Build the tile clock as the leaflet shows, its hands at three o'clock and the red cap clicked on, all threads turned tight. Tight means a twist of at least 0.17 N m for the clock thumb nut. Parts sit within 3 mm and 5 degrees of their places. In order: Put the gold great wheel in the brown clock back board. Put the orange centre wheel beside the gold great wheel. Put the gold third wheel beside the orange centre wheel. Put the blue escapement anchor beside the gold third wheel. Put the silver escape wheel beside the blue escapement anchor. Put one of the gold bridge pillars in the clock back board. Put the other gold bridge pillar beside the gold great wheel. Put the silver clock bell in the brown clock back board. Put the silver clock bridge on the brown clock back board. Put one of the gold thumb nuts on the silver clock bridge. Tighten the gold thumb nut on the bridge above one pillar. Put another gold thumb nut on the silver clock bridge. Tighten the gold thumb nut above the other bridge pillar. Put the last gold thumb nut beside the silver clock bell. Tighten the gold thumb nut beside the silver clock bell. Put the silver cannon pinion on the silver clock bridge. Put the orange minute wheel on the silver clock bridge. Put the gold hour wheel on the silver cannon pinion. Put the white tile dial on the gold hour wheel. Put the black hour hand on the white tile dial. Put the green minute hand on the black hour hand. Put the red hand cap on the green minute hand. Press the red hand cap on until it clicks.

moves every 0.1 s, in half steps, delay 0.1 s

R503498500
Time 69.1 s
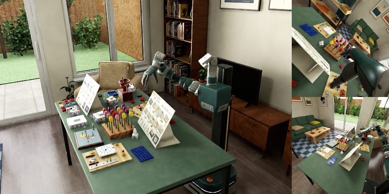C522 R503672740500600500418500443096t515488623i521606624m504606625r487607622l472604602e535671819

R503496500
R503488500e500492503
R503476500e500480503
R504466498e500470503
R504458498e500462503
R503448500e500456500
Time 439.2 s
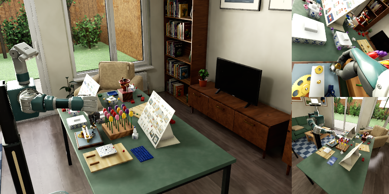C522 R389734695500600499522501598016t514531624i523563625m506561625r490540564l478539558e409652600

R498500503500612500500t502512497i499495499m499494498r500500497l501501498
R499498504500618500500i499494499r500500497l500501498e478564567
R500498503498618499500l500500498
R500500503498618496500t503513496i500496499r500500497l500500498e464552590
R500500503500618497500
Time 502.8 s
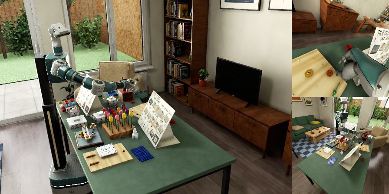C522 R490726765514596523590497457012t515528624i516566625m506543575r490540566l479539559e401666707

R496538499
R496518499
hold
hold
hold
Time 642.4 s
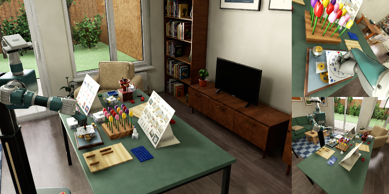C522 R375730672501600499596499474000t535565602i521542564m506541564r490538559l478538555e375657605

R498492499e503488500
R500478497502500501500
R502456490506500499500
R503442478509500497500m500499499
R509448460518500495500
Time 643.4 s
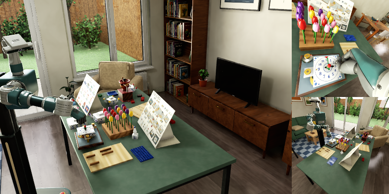C522 R378717661505598517596500474000t535565602i521542564m506540564r490538559l478538555e376649585

hold
hold
R499500502
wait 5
R496490502
R496476502
R492454497
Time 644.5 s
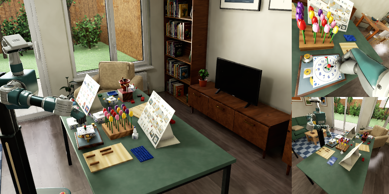C522 R378716661505599516596500474000t535565602i521542564m506540564r490538559l478538555e376648584

R484438491e503464485
R471436482e501462484
R461444475e499470480
R466462479e498482486
R476478486
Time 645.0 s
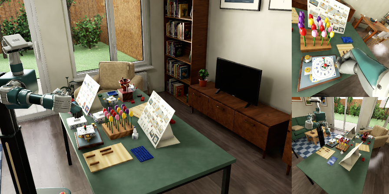C522 R373702657505598517596500474000t535565602i521542564m506540564r490538559l478538555e376641581

R489490495
hold
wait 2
R496500502
Rt499498502i500498504m500500501
Rt499486512i500494524m500498511r500498504l500499501
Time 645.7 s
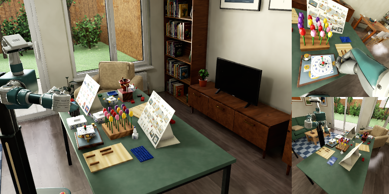C522 R370700655505599517596500474000t535565602i521542564m506540564r490538559l478538555e376640580

Rt494461523i501512552m499510541r500496524l502496513
Rt484442520i502550556m499541556r498525556l500507541
Rt482443508i502566535m498565545r498557556l494541551
Rt487461498i500548507m499554519r498569532l493565532
Rt494480496m500527502r500540507l495556506
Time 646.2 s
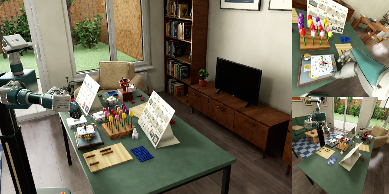C522 R370700655505599517596500474057t521508627i522583628m504577623r488559616l478546598e376640580

Ri499507498m500510499r500517498l498526495
Rr500508499l500509496
Rl500505498
Rl499504498
hold
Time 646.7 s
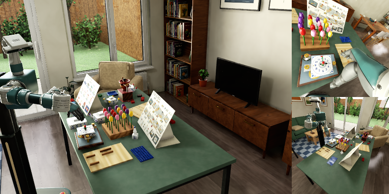C522 R370700655505599517596500474096t515488623i521604625m504606626r488606622l472603603e376640580

hold
hold
hold
hold
hold
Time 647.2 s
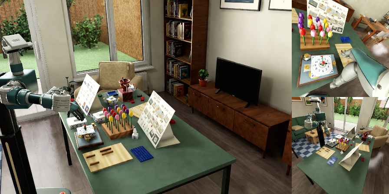C522 R370700655505599517596500474096t515488623i521605625m504606626r488607622l472602604e376640580

hold
hold
hold
hold
hold
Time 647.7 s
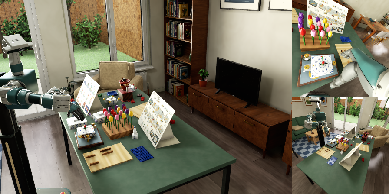C522 R370700655505599517596500474096t515488623i521605625m504606626r488607622l472602604e376640580

done
